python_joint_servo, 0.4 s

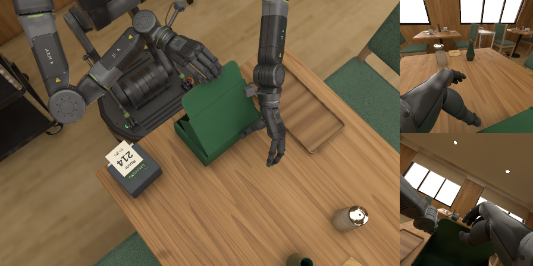R joints 48 23 -82 128 -38 -85 84, 438 27 1016, 77 25 -59, 60 1 80, 22, tips 15 29 125, 21 65 125, 4 66 125, -12 65 122, -27 69 109. L joints 75 23 -104 64 48 -12 88, 644 26 835, 9 -62 -78, -99 -1 -11, 96, tips 15 12 123, 21 -106 124, 4 -106 125, -12 -107 122, -28 -102 103. Torso joints 311. Base. Camera 808 -312 1891, -28 21 -94, 63 78 -1
right.servo_j([0.846, 0.397, -1.438, 2.226, -0.662, -1.488, 1.459])
right.gripper.move(0.022)
right.move_thumb(0.015, 0.029, 0.125)
right.move_index(0.021, 0.065, 0.125)
right.move_middle(0.004, 0.066, 0.125)
right.move_ring(-0.012, 0.065, 0.122)
right.move_little(-0.027, 0.069, 0.109)
left.servo_j([1.307, 0.402, -1.814, 1.119, 0.837, -0.203, 1.541])
left.gripper.move(0.096)
left.move_thumb(0.015, 0.012, 0.123)
left.move_index(0.021, -0.106, 0.124)
left.move_middle(0.004, -0.106, 0.125)
left.move_ring(-0.012, -0.107, 0.122)
left.move_little(-0.028, -0.102, 0.103)
torso.move(0.311)
base.move(0.000, 0.000, 0.000)

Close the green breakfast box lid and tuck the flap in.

right.servo_j([0.840, 0.404, -1.442, 2.198, -0.672, -1.462, 1.483])
right.gripper.move(0.006)
right.move_thumb(0.015, 0.038, 0.125)
right.move_index(0.021, 0.058, 0.125)
right.move_middle(0.004, 0.058, 0.126)
right.move_ring(-0.012, 0.056, 0.122)
right.move_little(-0.027, 0.060, 0.109)
left.servo_j([1.282, 0.427, -1.767, 1.162, 0.784, -0.236, 1.554])
left.move_thumb(0.015, 0.013, 0.123)
left.move_little(-0.029, -0.104, 0.102)
